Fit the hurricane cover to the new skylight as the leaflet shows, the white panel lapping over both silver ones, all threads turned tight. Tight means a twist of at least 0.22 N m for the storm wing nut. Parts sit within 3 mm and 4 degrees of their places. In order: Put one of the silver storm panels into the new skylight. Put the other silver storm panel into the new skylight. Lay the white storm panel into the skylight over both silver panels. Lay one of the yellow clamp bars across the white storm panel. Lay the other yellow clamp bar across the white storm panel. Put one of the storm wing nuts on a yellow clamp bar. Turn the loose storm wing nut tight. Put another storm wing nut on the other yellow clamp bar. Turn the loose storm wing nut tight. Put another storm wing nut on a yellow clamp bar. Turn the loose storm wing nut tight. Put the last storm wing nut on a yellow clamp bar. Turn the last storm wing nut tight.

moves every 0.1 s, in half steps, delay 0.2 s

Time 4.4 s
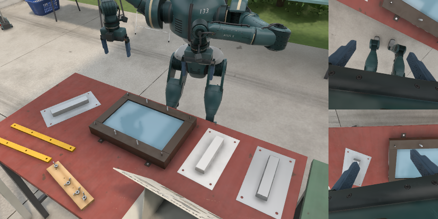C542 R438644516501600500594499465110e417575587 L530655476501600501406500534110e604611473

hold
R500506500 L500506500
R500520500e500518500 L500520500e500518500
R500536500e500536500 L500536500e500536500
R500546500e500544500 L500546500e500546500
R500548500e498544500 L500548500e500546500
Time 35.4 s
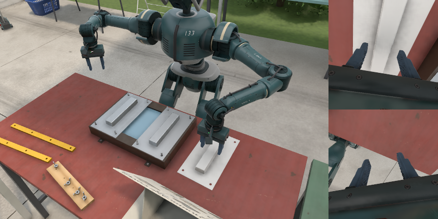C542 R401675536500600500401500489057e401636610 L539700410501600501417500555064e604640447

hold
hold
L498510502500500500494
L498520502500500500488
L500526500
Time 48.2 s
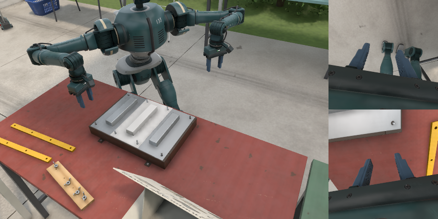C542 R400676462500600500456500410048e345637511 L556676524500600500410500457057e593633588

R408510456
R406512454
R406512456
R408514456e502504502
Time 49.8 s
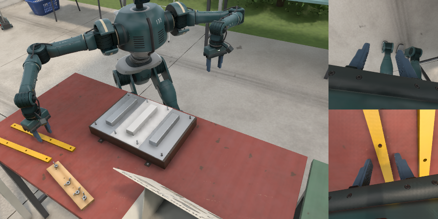C542 R354703440501600500456500410048e343637514 L556676524500600500410500457057e593633588

hold
hold
R500500498
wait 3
R500508500500500500494
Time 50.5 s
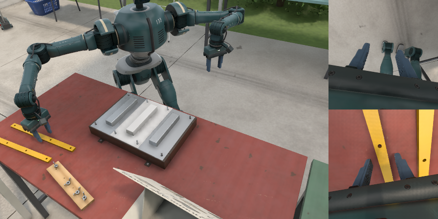C542 R354703440501600499456500410048e343637514 L556676524500600500410500457057e593633588

R500518500500500500488
R500522502
R502520502
R502512500
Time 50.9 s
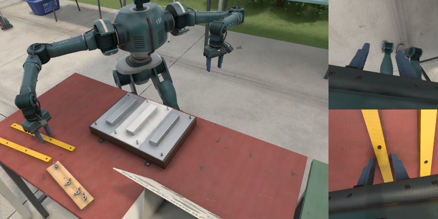C542 R354706440501600499456500410036e344637514 L556676524500600500410500457057e593633588

hold
hold
R500500500500500500464
hold
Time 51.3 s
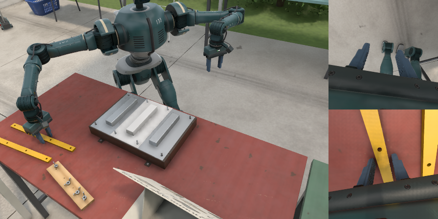C542 R354708440501600499456500410036e344637513 L556676524500600500410500457057e593633588

hold
hold
hold
hold
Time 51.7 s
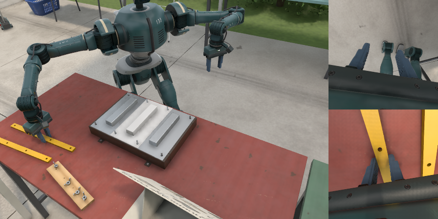C542 R354708440501600499456500410024e344637513 L556676524500600500410500457057e593633588

R500474500
R500446500
R500418500
R504402501
R528404505e502502498
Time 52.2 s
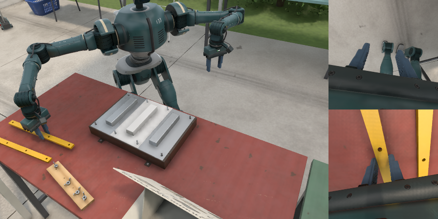C542 R354697440501600499456500410024e343637515 L556676524500600500410500457057e593633588

R553420511e505504493
R578452517500502500500e505502493
R596482522e506500491
R603498525502502500500
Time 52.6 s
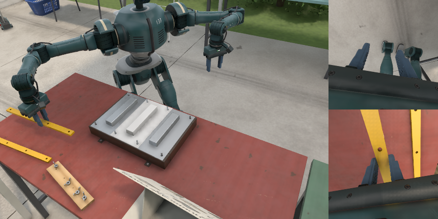C542 R365681442501600499455500410024e343638514 L556676524500600500410500457057e593633588

R605502526
R607502526500502500500
R607500526
R605500526500502498500
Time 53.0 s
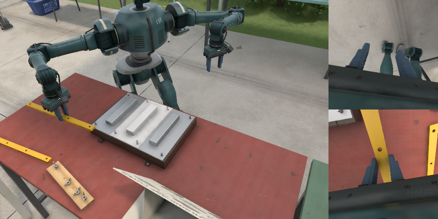C542 R387681448501600500454500411024e345637510 L556676524500600500410500457057e593633588

R607502526
R605502528502502500500
R605500526
R605500526e546486443
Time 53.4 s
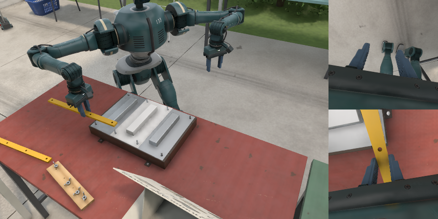C542 R407681453501600500453500412024e349635503 L556676524500600500410500457057e593633588

R605500526500502498500e554478442
R603500525e561482441
R605498526500502500500e571486439
R605500528e577488442
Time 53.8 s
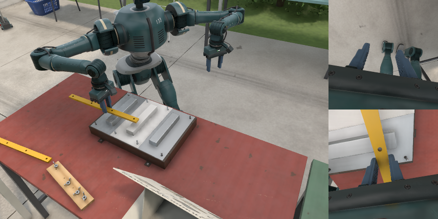C542 R433681459501600500451501413024e363631487 L556676524500600500410500457057e593633588

R605500526e582486447
R603500525500502500500
R603498525
R605500526500502498500
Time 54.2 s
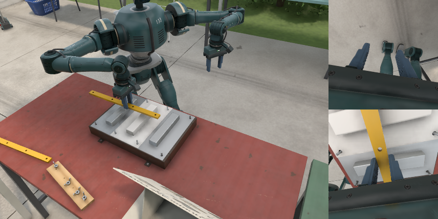C542 R456681465500600500449500414024e382628475 L556676524500600500410500457057e593633588

R603500525500502498500
R603500525500502500500
R597504524e595488488
R570518518e572500494
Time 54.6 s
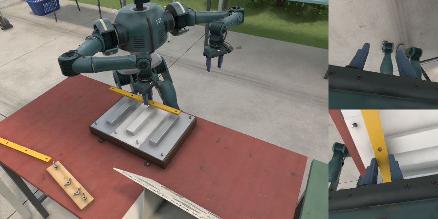C542 R479682471500600501448501415024e404627468 L556676524500600500410500457057e593633588

R539528511e541514497
R515522505e516510499
hold
hold
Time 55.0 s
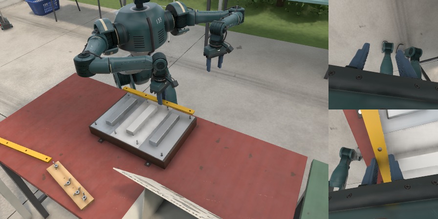C542 R489686474500600501448501415024e415628467 L556676524500600500410500457057e593633588

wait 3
R500500500500502500500
R498504498
R498508498
R500510500
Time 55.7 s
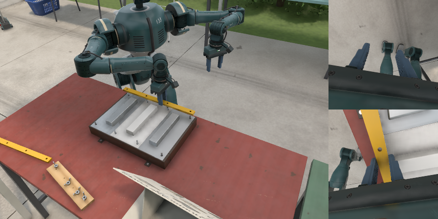C542 R490686474501600500447501415024e414628467 L556676524500600500410500457057e593633588

R500510500
R500510500
R500510500
R500510502
